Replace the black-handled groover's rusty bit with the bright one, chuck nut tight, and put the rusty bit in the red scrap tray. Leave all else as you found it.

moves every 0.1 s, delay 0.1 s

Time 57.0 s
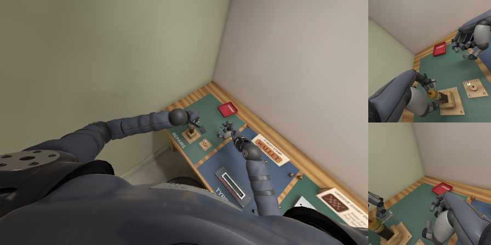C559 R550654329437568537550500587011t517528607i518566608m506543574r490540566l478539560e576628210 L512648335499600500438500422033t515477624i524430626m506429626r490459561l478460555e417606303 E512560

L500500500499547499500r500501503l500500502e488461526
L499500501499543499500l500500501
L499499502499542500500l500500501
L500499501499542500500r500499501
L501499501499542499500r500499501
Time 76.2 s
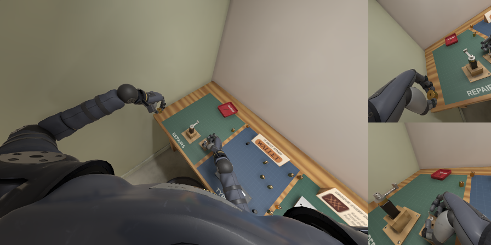C559 R534676323442565549564500577011t518528606i517566608m506543574r490540566l479539560e557628203 L468635351500600500436500423016t515471624i524441625m506439626r490457556l478459551e385589288 E512560

R501501499
Ri501495500
Ri500495500
Rt500501500i500495500
Rt500501500i500495500
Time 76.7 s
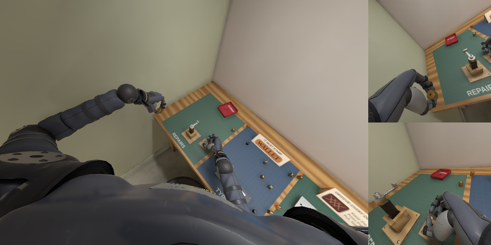C559 R534676323442565549564500577003t518533606i519560608m506543574r490540566l479539560e558628203 L468635351500600500436500423016t515471624i524441625m506439626r490457556l478459551e385589288 E512560

Rt500503500i501495500
Rt500503500i501495500
Rt500504500i501495499
Rt500503500
Rt500500499i500499499
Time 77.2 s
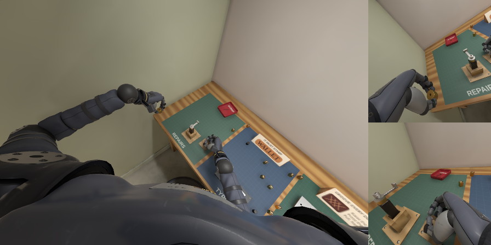C559 R534676323442565549564500577000t518536607i519553608m506543574r490540566l479539560e558628203 L468635351500600500436500423016t515471624i524441625m506439626r490457556l478459551e385589288 E512560

Rt500502498i500497498m500500498r500500498l500501498
Rm500500497r500500497l501500497
Rt501504498i501495498m500500497
Ri501496498m500500497r500500497l501500497
Rm500500497r500500497
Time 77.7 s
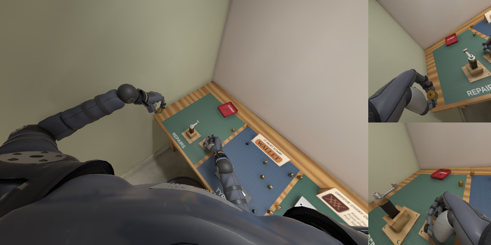C559 R534676323442565549564500577000t517537606i519552608m506543572r490540564l479539557e558628203 L468635351500600500436500423016t515471624i524441625m506439626r490457556l478459551e385589288 E512560

Rm500500497l500500498
Rm500500497r500500497l500500498
hold
Rm500500497l500501498
Rr499501498
hold
Rm500501499l500501499
R500497500
